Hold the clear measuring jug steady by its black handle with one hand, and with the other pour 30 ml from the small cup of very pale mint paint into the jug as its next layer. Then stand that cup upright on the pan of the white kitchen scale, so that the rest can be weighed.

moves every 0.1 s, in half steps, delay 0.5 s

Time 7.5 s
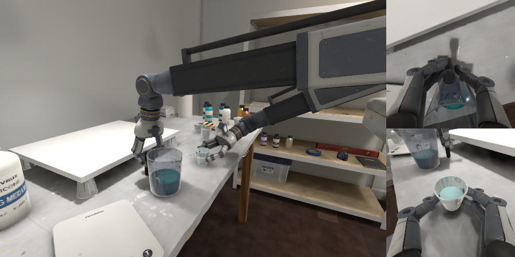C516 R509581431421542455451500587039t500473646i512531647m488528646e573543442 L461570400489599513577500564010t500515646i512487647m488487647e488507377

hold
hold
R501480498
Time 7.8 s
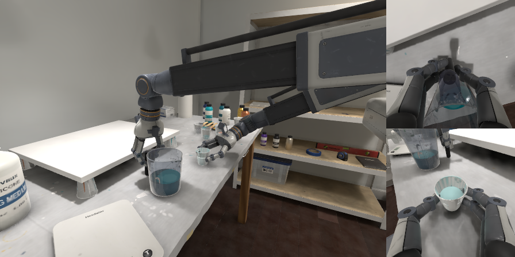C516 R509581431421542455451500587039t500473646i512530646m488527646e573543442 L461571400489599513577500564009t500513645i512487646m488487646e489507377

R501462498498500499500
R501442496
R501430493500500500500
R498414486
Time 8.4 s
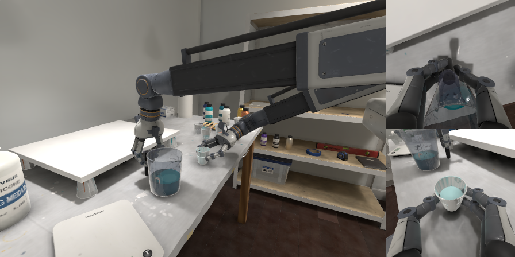C516 R509578431421542455451500587039t500473646i512530646m488527646e573540442 L461571400489599513577500564008t500513645i512487646m488487646e489507377

R478436431500510500500
R471456414499512502500
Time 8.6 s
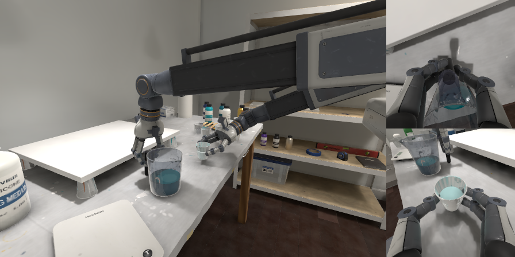C516 R509571430421542455451500587039t500473646i512530646m488527646e573534441 L461571400489599513577500564008t500513645i512487646m488487646e489507377

R469466407499512502500
R470472405500512500500
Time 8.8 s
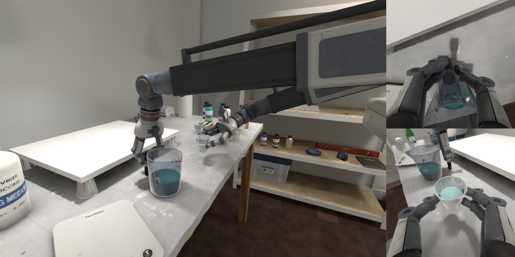C516 R509562429421543456451500587039t500473646i512530646m488527646e574526439 L461571400489599513577500564008t500513645i512487646m488487646e489507377

R470472405500512500500
R469476410492512494500
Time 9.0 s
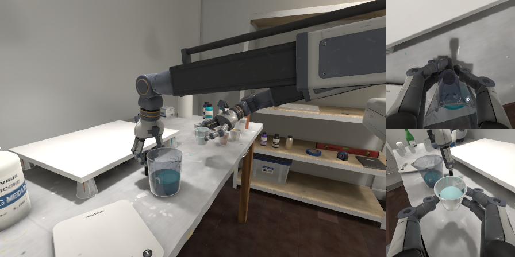C516 R506556422420543458454500589039t500473646i512530646m488527646e573520432 L461571400489599513577500564008t500513645i512487646m488487646e489507377

R470480418483508486500
R474486433476506479500
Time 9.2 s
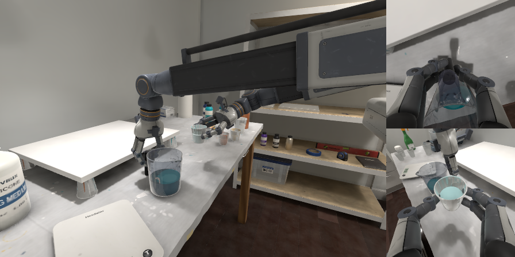C516 R503552413418543462458501591039t500473646i512530646m488527646e572518423 L461571400489599513577500564008t500513645i512487646m488487646e488507377

R478492447474502475500
R482494455473502473500
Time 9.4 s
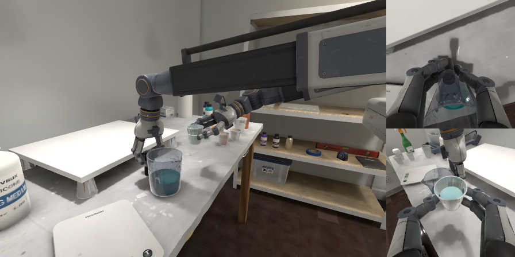C516 R499550404417543465462501592039t500473646i512530646m488527646e571515413 L461571400489599513577500564008t500513645i512487646m488487646e489507377

R484496462471500475500
R488496467475500480500
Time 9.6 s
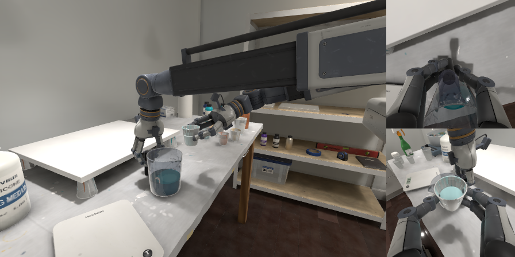C516 R496548395417545466465507593039t500473646i512530646m488527646e569513406 L461571400489599513577500564008t500513645i512487646m488487646e489507377

R490498474478500483500
R493498479486500486500
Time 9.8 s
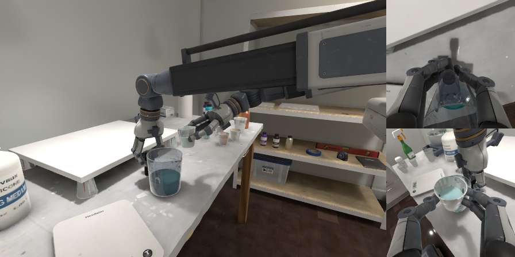C516 R494548390421549463468519593039t500473646i512530646m488527646e565511403 L461571400489599513577500564008t500513645i512487646m488487646e489507377

R496498486490500490500
R498496493494500495500
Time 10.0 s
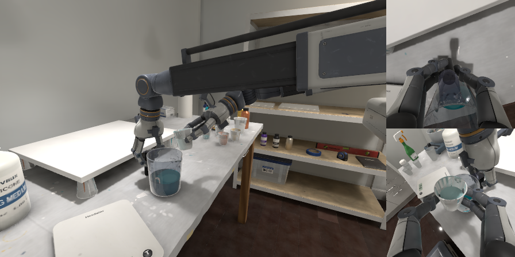C516 R492547385425552458470531590039t500473646i512530646m488527646e560509402 L461571400489599513577500564008t500513645i512487646m488487646e489507377

R501496498
hold
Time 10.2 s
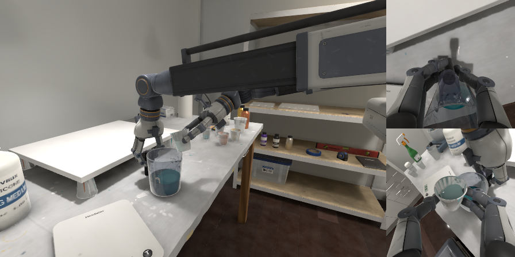C516 R491548383429553454472540588039t500473646i512530646m488527646e557509402 L461571400489599513577500564008t500513645i512487646m488487646e489507377

hold
hold
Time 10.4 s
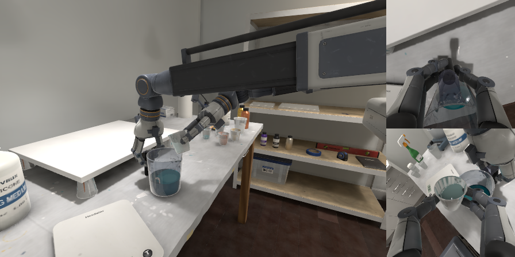C516 R490548381431554452474544586039t500473646i512530646m488527646e555509402 L461571400489599513577500564008t500513645i512487646m488487646e489507377

hold
hold
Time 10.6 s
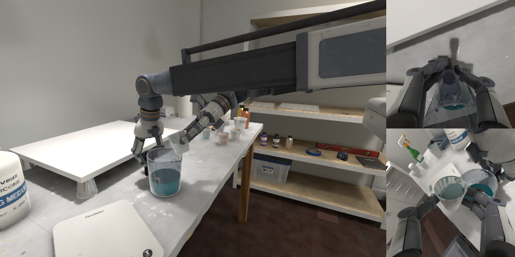C516 R490548381431554451475546585039t500473646i512530646m488527646e555509402 L461571400489599513577500564008t500513645i512487646m488487646e489507377

hold
hold
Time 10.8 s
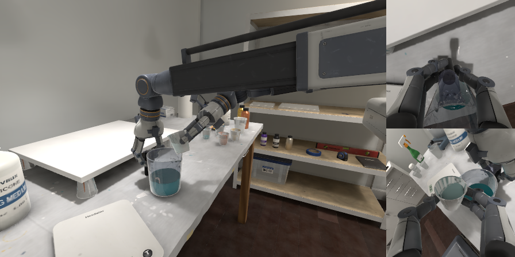C516 R490548381431554451475546585039t500473646i512530646m488527646e555509402 L461571400489599513577500564008t500513645i512487646m488487646e489507377

hold
hold
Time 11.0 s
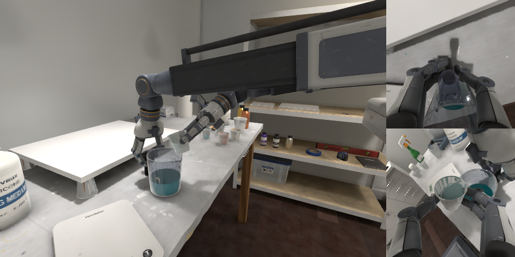C516 R490548381431554451475546585039t500473646i512530646m488527646e555509403 L461571400489599513577500564008t500513645i512487646m488487646e489507377

hold
hold
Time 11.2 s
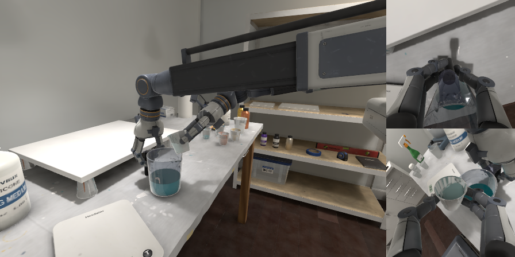C516 R490548381431554451475546585039t500473646i512530646m488527646e555509403 L461571400489599513577500564008t500513645i512487646m488487646e489507377

hold
hold
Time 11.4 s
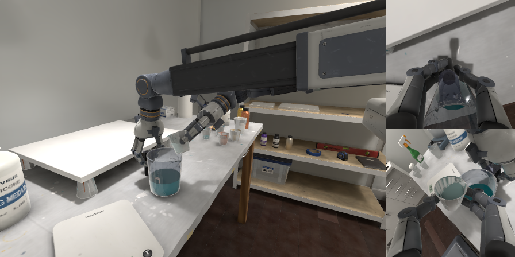C516 R490548381431554451475546585039t500473646i512530646m488527646e555509403 L461571400489599513577500564008t500513645i512487646m488487646e489507377

hold
hold
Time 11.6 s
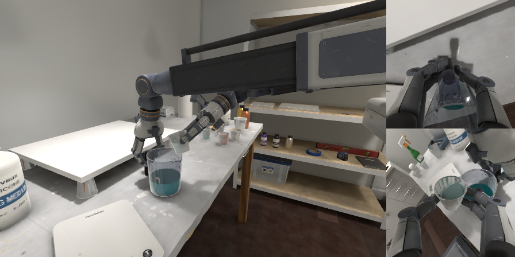C516 R490548381431554451475545585039t500473646i512530646m488527646e555509403 L461571400489599513577500564008t500513645i512487646m488487646e489507377

hold
hold
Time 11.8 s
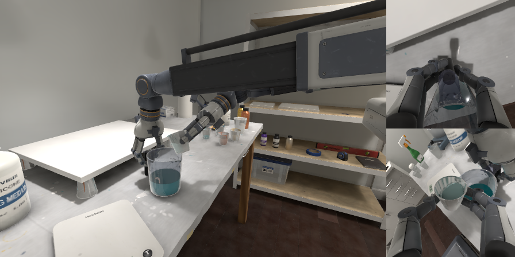C516 R490548381431554451475545585039t500473646i512530646m488527646e555509403 L461571400489599513577500564008t500513645i512487646m488487646e489507377

hold
hold
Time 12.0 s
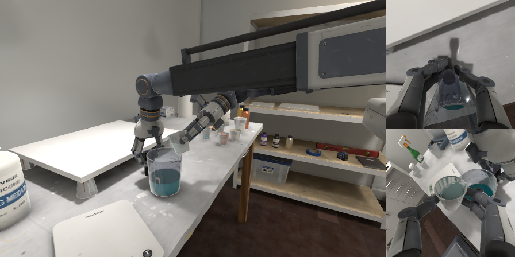C516 R490548381431554451475545585039t500473646i512530646m488527646e555509403 L461571400489599513577500564008t500513645i512487646m488487646e489507377

hold
hold
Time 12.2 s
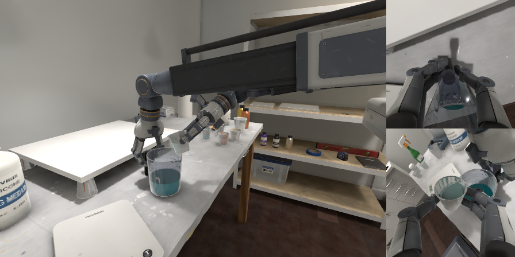C516 R490548381431554451475545585039t500473646i512530646m488527646e555509403 L461571400489599513577500564008t500513645i512487646m488487646e489507377

hold
R503498500497500498500
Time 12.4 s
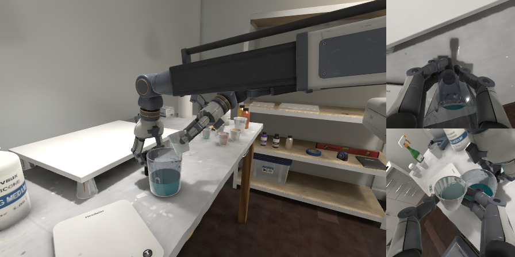C516 R490548381431554451475545585039t500473646i512530646m488527646e555509403 L461571400489599513577500564008t500513645i512487646m488487646e489507377

R501498498492498494500
R498496499487498487500
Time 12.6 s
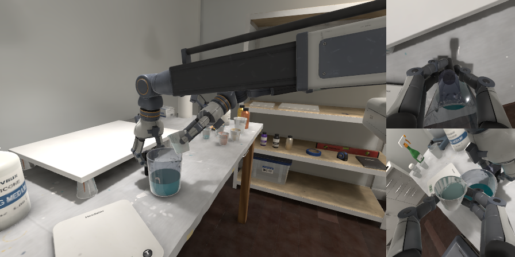C516 R490548381431554451475545585039t500473646i512530646m488527646e555509403 L461571400489599513577500564008t500513645i512487646m488487646e489507377

R494496498482500484500
R494496498479500481500
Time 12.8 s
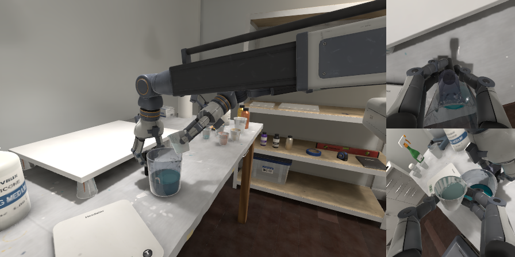C516 R490548381431554451475545585039t500473646i512530646m488527646e555509403 L461571400489599513577500564008t500513645i512487646m488487646e489507377

R496496499478500480500
R497494500478500480500
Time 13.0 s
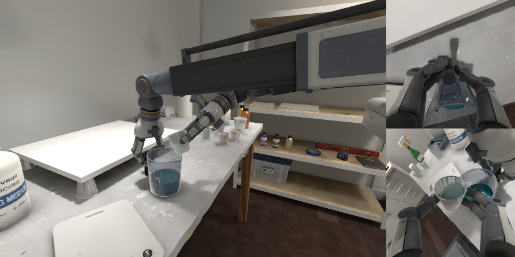C516 R490548381432554449475548584039t500473646i512530646m488527646e554509403 L461571400489599513577500564008t500513645i512487646m488487646e489507377

R497496500478500480500
R497496500478500480500
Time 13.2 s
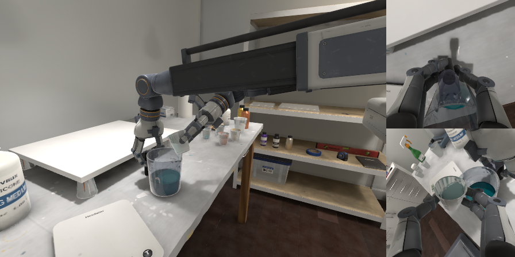C516 R489548381436554446478554581039t500473646i512530646m488527646e552509405 L461571400489599513577500564008t500513645i512487646m488487646e489507377

R499496502476500479500
R499494502476500479500
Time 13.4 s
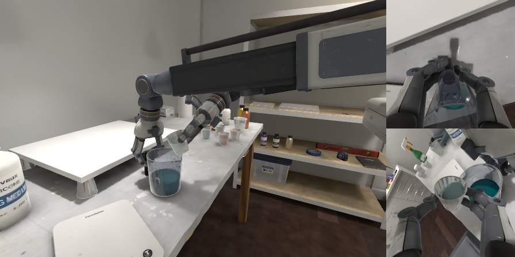C516 R488548380439554442482562577039t500473646i512530646m488527646e549509407 L461571400489599513577500564008t500513645i512487646m488487646e489507377

R500496503478500480500
R499496504478500480500
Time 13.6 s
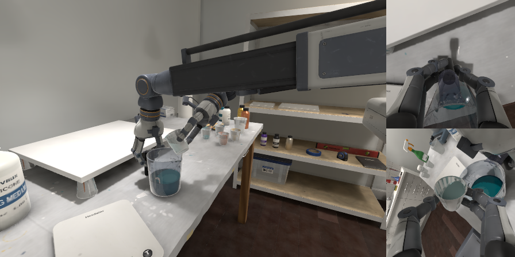C516 R488547381443554438487569571039t500473646i512530646m488527646e546509409 L461571400489599513577500564008t500513645i512487646m488487646e489507377

R499496504478500480500
R498496503479500481500
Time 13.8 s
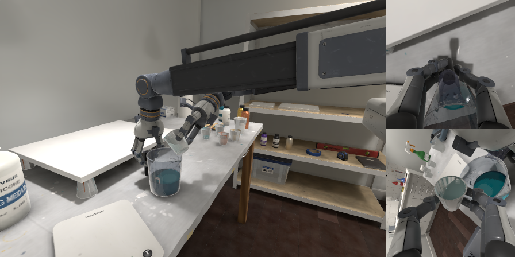C516 R488547381447552433492575565039t500473646i512530646m488527646e543510412 L461571400489599513577500564008t500513645i512487646m488487646e489507377

R499498502482500484500
R499498502487500487500
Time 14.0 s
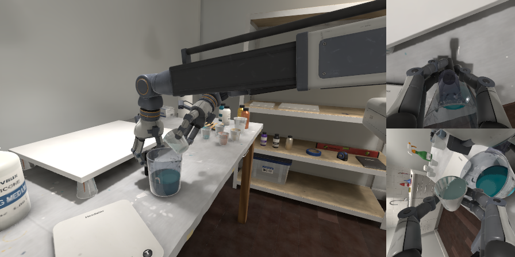C516 R488547381451550429498581559039t500473646i512530646m488527646e541510414 L461571400489599513577500564008t500513645i512487646m488487646e489507377

R499496502489500491500
hold
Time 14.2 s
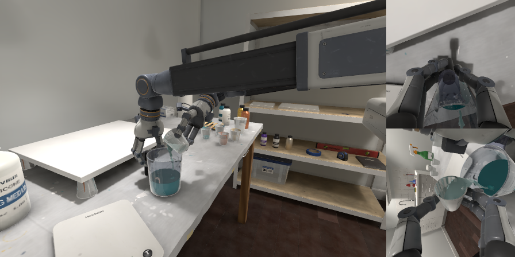C516 R487547381454548425504585552039t500473646i512530646m488527646e538512417 L461571400489598513577500564008t500513645i512487646m488487646e489507377

hold
hold
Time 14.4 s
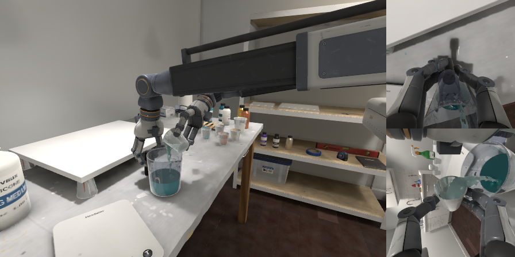C516 R487547381457546422509588547039t500473646i512530646m488527646e536513419 L461571400489598513577500564008t500513645i512487646m488487646e489507377

hold
hold
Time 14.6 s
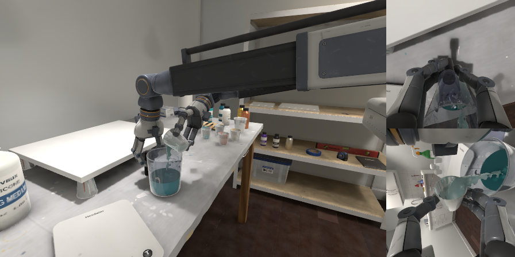C516 R487547382459544420512589543039t500473646i512530646m488527646e535514420 L461571400489598513577500564008t500513645i512487646m488487646e489507377

hold
hold
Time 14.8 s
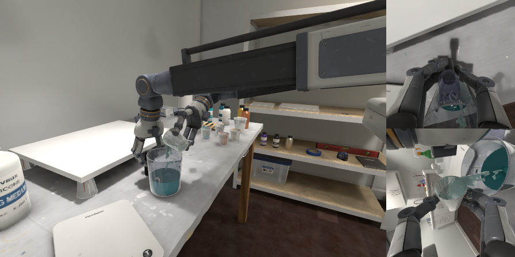C516 R487547382459543420513590542039t500473646i512530646m488527646e535514420 L461571400489599513577500564008t500513645i512487646m488487646e489507377

hold
hold
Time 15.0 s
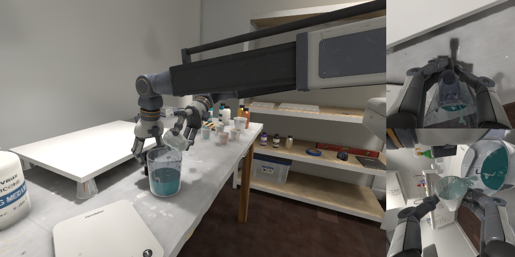C516 R487547382459543420513590542039t500473646i512530646m488527646e535514420 L461571400489598513577500564008t500513645i512487646m488487646e489507377

hold
hold
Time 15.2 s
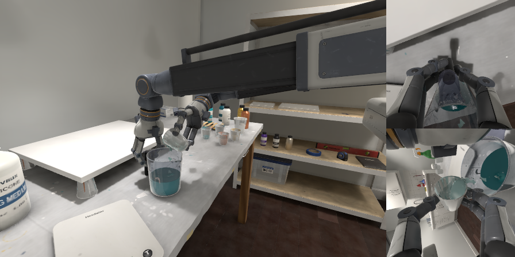C516 R487547382459543420513590542039t500473646i512530646m488527646e535514420 L461571400489599513577500564008t500513645i512487646m488487646e489507377

hold
hold
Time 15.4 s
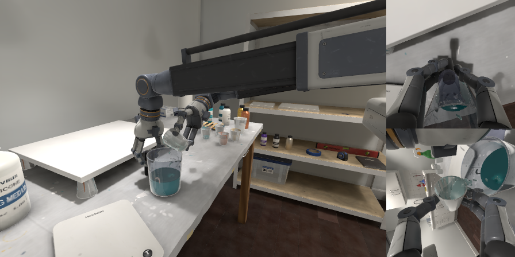C516 R487547382459543420513590542039t500473646i512530646m488527646e535514420 L461571400489599513577500564008t500513645i512487646m488487646e489507377

hold
hold
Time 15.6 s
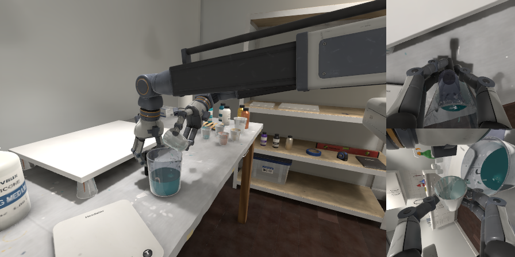C516 R487547382459543420513590542039t500473646i512530646m488527646e535514420 L461571400489599513577500564008t500513645i512487646m488487646e489507377

hold
R504498498505500504500
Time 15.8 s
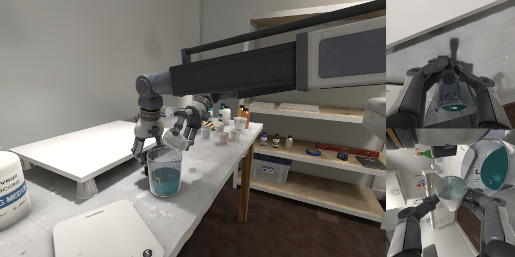C516 R487547382459543420513590542039t500473646i512530646m488527646e535514420 L461571400489599513577500564008t500513645i512487646m488487646e489507377

R505498497511500509500
R507498495518500516500
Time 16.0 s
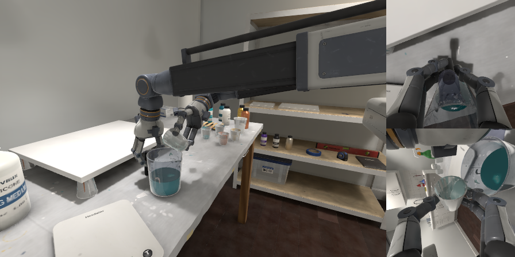C516 R487547382459543420513590542039t500473646i512530646m488527646e535514420 L461571400489599513577500564008t500513645i512487646m488487646e489507377

R505498494524500521500
R505498494527500524500
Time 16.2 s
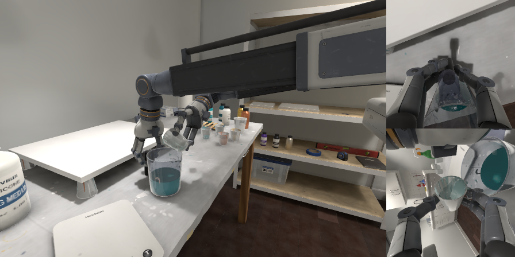C516 R487547382459543420513590542039t500473646i512530646m488527646e535514420 L461571400489599513577500564008t500513645i512487646m488487646e489507377

R505498494529500525500
R507498495529500528500
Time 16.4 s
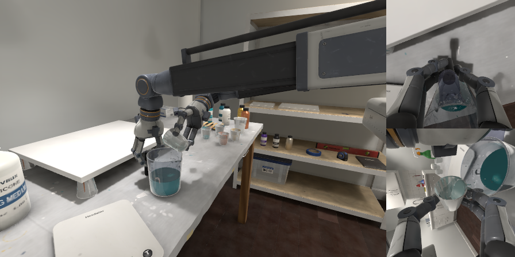C516 R487547382458545421510589545039t500473646i512530646m488527646e536513419 L461571400489599513577500564008t500513645i512487646m488487646e489507377

R507500495529500528500
R508500496530500526500
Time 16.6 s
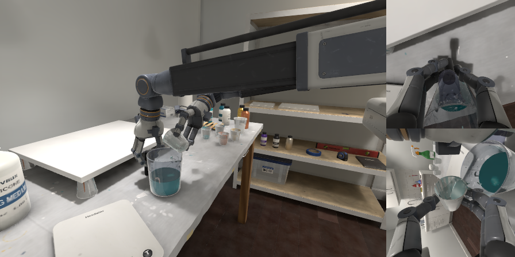C516 R487547381454548425504585552039t500473646i512530646m488527646e538512417 L461571400489599513577500564008t500513645i512487646m488487646e489507377

R508500496530500526500
R511498499530500526500
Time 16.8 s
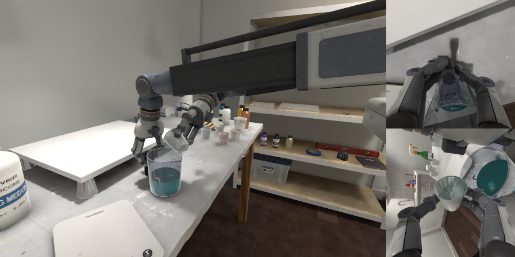C516 R488547381450551430497580560039t500473646i512530646m488527646e541510414 L461571400489599513577500564008t500513645i512487646m488487646e489507377

R513498500529500525500
R513498500529500525500
